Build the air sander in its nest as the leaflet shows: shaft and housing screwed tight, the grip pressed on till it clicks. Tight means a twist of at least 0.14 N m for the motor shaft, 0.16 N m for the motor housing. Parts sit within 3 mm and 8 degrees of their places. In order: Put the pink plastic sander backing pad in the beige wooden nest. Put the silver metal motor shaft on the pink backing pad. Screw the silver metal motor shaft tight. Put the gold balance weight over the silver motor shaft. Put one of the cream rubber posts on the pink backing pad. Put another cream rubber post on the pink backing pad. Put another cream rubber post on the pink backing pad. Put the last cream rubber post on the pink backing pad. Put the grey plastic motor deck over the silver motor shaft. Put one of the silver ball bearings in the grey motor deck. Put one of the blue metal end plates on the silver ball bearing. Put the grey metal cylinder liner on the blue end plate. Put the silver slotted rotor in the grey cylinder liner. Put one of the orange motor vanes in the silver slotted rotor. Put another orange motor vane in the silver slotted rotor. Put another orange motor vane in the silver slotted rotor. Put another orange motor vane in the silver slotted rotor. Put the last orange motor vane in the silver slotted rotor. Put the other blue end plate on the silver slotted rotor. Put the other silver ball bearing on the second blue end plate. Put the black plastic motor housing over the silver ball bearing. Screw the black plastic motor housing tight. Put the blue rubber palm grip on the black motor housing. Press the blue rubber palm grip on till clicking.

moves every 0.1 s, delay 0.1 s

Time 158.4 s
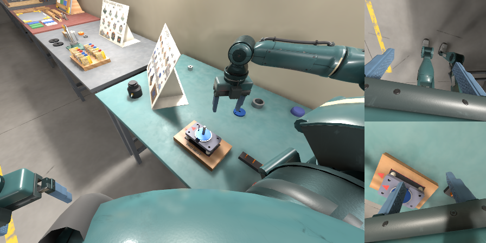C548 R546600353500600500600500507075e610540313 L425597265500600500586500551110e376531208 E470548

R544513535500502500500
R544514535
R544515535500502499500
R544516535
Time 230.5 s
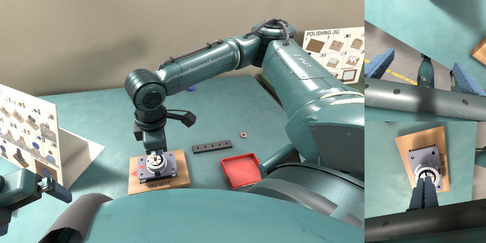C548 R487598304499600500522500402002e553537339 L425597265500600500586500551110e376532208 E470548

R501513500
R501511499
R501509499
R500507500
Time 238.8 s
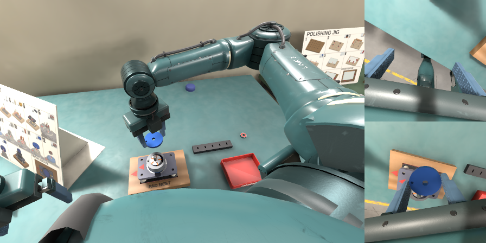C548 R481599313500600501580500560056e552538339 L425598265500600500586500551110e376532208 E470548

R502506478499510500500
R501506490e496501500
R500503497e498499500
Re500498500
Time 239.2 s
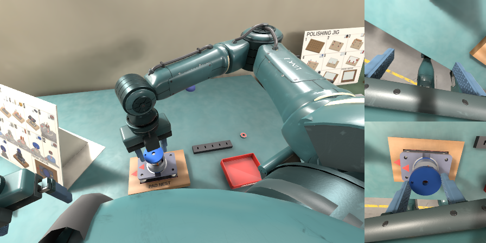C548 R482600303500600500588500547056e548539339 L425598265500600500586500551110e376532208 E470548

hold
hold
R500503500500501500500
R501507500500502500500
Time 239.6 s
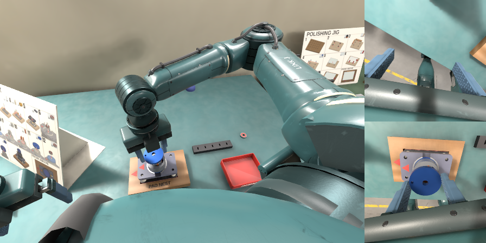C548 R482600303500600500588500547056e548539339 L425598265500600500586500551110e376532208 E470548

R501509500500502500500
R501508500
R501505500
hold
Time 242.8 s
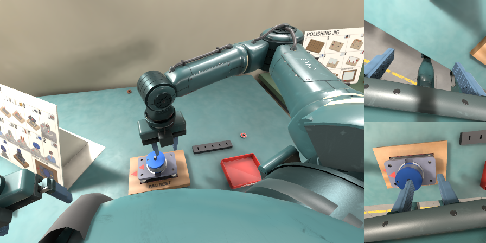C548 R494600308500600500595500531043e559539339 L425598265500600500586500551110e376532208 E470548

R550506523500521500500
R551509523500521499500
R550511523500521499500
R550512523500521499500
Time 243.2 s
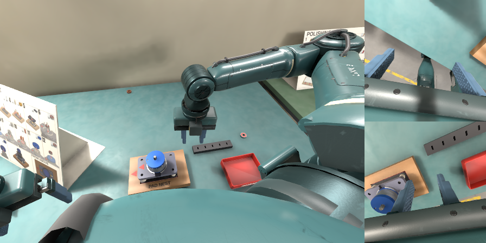C548 R514603318500600500600500501043e586540331 L425598265500600500586500551110e376532208 E470548

R550513523500521499500
R550514523500520499500
R549515523501520499500
R549516523501520500500
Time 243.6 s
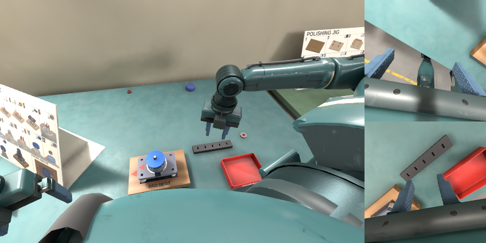C548 R535609328500600499596500471043e606542317 L425598265500600500586500551110e376532208 E470548

R549517523500520500500
R549517523500520499500
R546518522500520499500
R544520521500519500500
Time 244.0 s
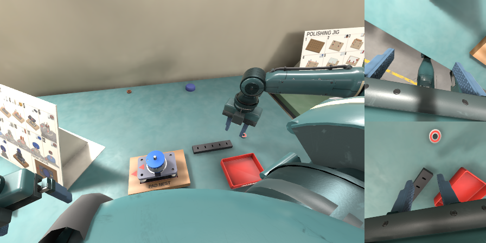C548 R555616338500600500584500445043e617541303 L425598265500600500586500551110e376532208 E470548

R536519517500515500500
R526517512501510499500
R514512507501506499500
R506506503
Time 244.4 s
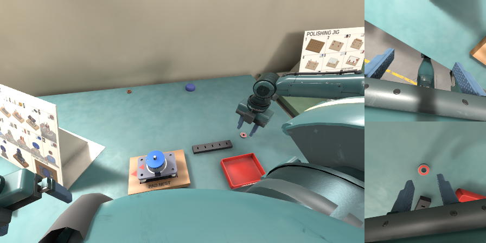C548 R568623345500600500571500430043e620540298 L425598265500600500586500551110e376532208 E470548

hold
hold
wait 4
R499500501
hold
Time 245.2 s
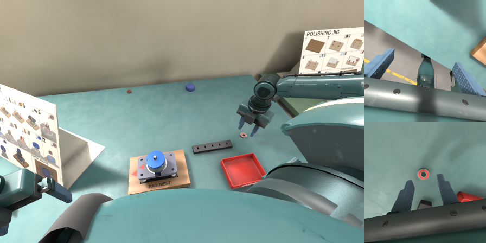C548 R569624345500600500570500429043e620540298 L425598265500600500586500551110e376532208 E470548

hold
hold
R500508501
R499517502
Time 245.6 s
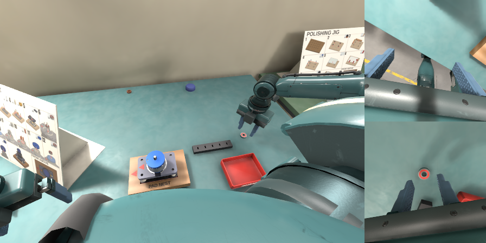C548 R569624346500600500570500429043e620540299 L425598265500600500586500551110e376532208 E470548

R499519502
R500515501
R500509500
hold
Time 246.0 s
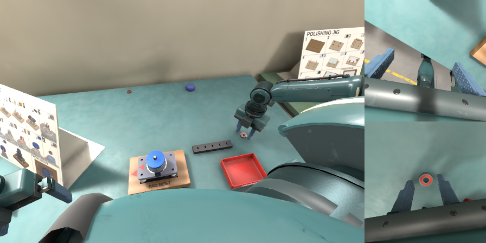C548 R568631346500600500570500429043e618541302 L425598265500600500586500551110e376532208 E470548

hold
R500500500500500500460
R500500500500500500460
R500500500500500500460
R500500500500500501466
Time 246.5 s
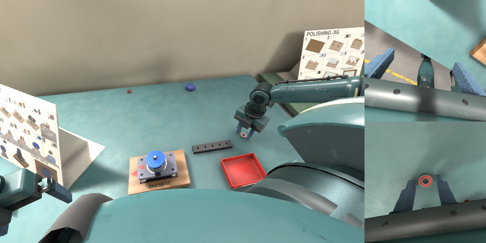C548 R568632346500600500570500429034e618541302 L425598265500600500586500551110e376532208 E470548

hold
R500500500500500500500
hold
hold
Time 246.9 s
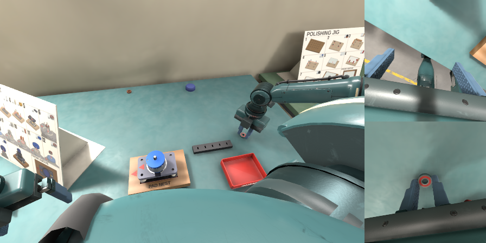C548 R568632346500600500570500429024e618541302 L425598265500600500586500551110e376532208 E470548

R500492500
R499484499
R492480496500497500500
R482480492500493500500
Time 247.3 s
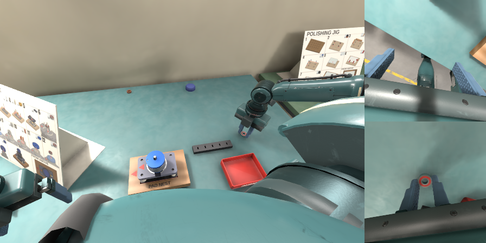C548 R568629346500600500570500429024e619541301 L425598265500600500586500551110e376532208 E470548

R470480486500488500500
R461479482500485500500
R455479479500483500500
R453480478499482500500
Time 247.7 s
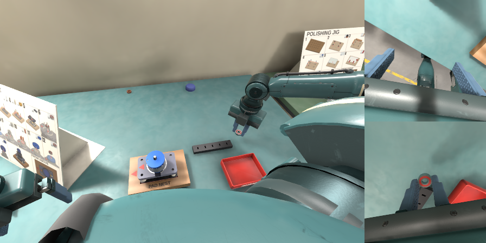C548 R557620341500600501580501441024e618541302 L425598265500600500586500551110e376532208 E470548

R452482477499481500500e479501529 Le501500500
R452483477500481500500e474498533
R452483478500481501500
R452484477499482500500
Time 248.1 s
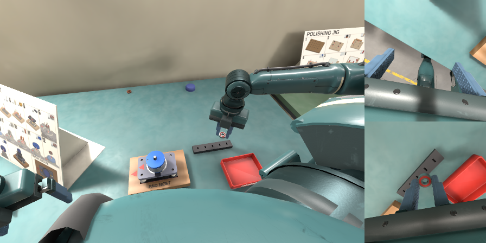C548 R538612331500600501593500464024e609542314 L425598265500600500586500551110e376532208 E470548

R452485477499482500500
R451485477500481501500
R451486477500481501500e450495531
R451486476500481501500e445493527
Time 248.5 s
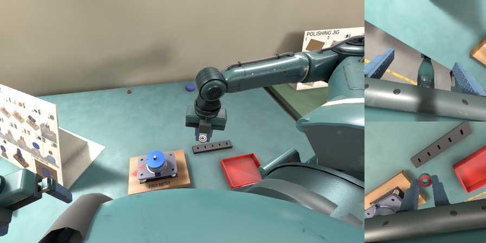C548 R518606321500600500600500490024e592541328 L425598265500600500586500551110e376532208 E470548

R451488476500481500500e440494523
R451489477499481500500e440494518
R453492478499482501500e441495511
R456494479500483501500
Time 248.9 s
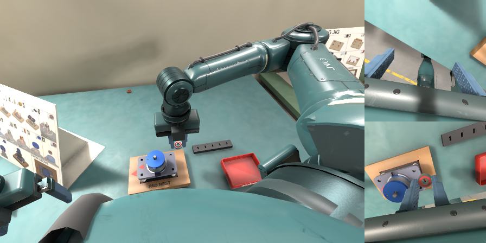C548 R498600311501600500598499518024e567538337 L425598265500600500586500551110e376532208 E470548

R467500484500487501500
R477503489500491501500
R489505495
hold
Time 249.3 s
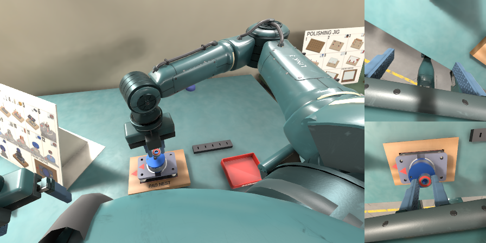C548 R483599303500600500593500536024e550537339 L425597265500600500586500551110e376532208 E470548

R500500500500500500500
R501500500
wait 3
R501500500
hold
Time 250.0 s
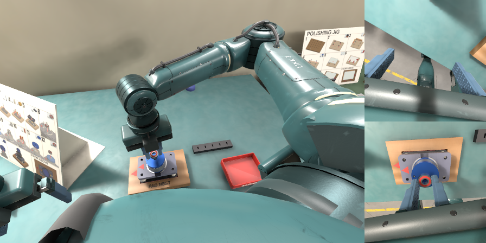C548 R483600303500600500593500537024e548538339 L425597265500600500586500551110e376532208 E470548

hold
hold
R500503500
R500506499
R500507499
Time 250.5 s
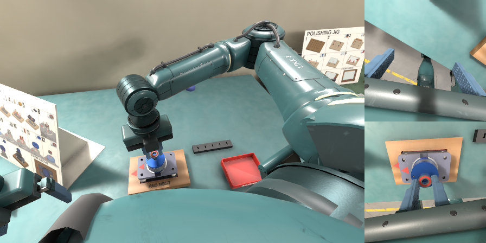C548 R483600303500600500593500537024e549538339 L425597265500600500586500551110e376532208 E470548

R500506499
R500504500
hold
hold
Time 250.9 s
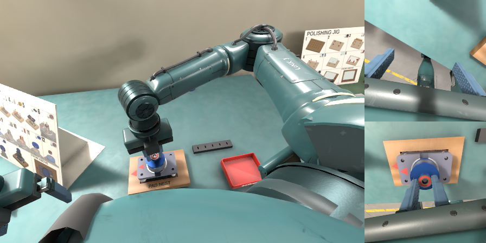C548 R483603303500600500593500537024e548539339 L425597265500600500586500551110e376532208 E470548

hold
R500503500
R500506500
R500505500
R500502500
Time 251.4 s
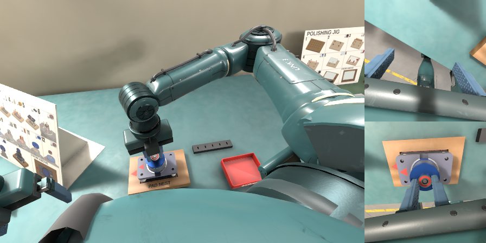C548 R483604303500600500593500537024e548540339 L425597265500600500586500551110e376532208 E470548

hold
hold
R500500500499500500510
R500500500499500500508
R500500500500500500500
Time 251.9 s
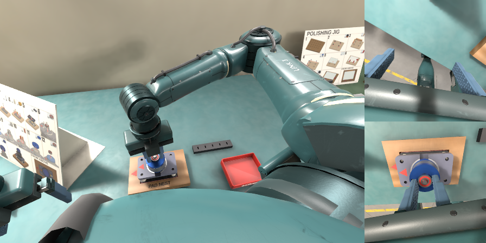C548 R483605303500600500593500537031e548540339 L425597265500600500586500551110e376532208 E470548

hold
R500498500 L496500500500495500460
R500495500 L490500501500487500500
R497492500500495500514 L482500501500477500500
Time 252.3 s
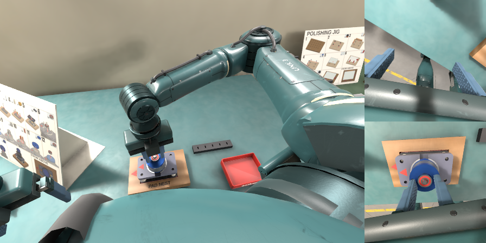C548 R483604303500600500593500537032e548540339 L424597265500600500584500555105e376532208 E470548

R492489501500487499500 L475499501500468500500e499500482
R485489501499476498500 L470499501500461500500e500499481
R479489501498465496500 L467499502500457501500
R476491501498459494500 L466500502499456501500
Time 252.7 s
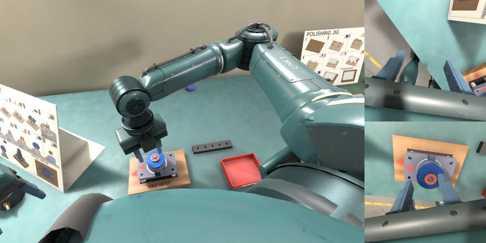C548 R479601303502600499581499559046e545538339 L414597265500600500549500587070e376533201 E470548

R475491502499456492500 L466499502499456501500
R475493502500456491500 L466500502500456500500
R475493502502457490500 L467500502500457501500
R475494502504458489500e459488485 L467500502500457501500
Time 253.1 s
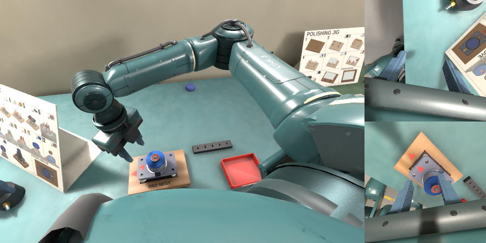C548 R468597303513599503531493595046e531536336 L399597266500600500487500599070e376534195 E470548

R476494502506458489500 L466499502500456501500e501498494
R476494501507458490500 L466499501500456501500
R476494501509459491500 L466500501500456501500
R477495502511460492500 L468501502500457500500
